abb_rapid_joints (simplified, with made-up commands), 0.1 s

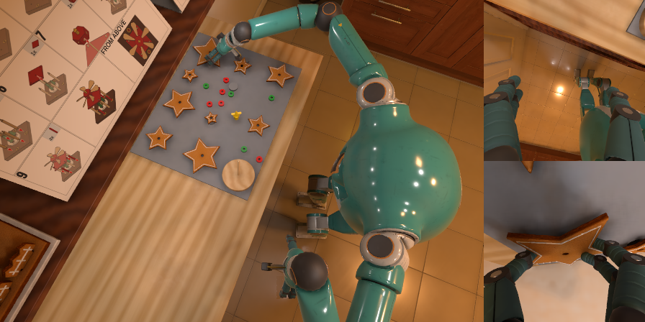R joints 84 88 -72 80 72 -46 -40, 656 -537 30, 56 -20 -80, 40 92 5, 74, tips 0 -51 146, 12 47 145, -12 33 144. L joints 79 93 -12 130 -58 114 -22, 325 296 229, 0 1 -100, 0 -100 -1, 126, tips 0 75 145, 12 -74 147, -12 -74 147. Torso joints 399. Base. Camera 468 273 1058, 1 -31 -95, -100 -10 2
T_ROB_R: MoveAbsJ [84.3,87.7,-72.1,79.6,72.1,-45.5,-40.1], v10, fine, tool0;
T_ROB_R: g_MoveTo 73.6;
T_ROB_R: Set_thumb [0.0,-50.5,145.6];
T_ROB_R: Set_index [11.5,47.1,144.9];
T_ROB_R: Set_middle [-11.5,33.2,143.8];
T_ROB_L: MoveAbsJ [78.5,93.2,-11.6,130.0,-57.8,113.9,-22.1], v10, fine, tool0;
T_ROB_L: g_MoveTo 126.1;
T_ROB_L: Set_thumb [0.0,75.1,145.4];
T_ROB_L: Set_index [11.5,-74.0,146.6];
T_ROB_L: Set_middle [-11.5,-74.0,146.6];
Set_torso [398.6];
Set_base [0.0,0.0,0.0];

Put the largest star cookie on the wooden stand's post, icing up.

T_ROB_R: MoveAbsJ [84.9,88.5,-71.8,81.3,71.8,-46.9,-39.4], v80, fine, tool0;
T_ROB_R: g_MoveTo 58.6;
T_ROB_R: Set_thumb [0.0,-36.3,144.9];
T_ROB_R: Set_index [11.5,28.4,141.6];
T_ROB_R: Set_middle [-11.5,36.2,143.8];
T_ROB_L: MoveAbsJ [78.4,93.3,-11.5,130.0,-57.7,113.9,-22.2], v10, fine, tool0;
Set_base [-0.1,0.0,0.0];
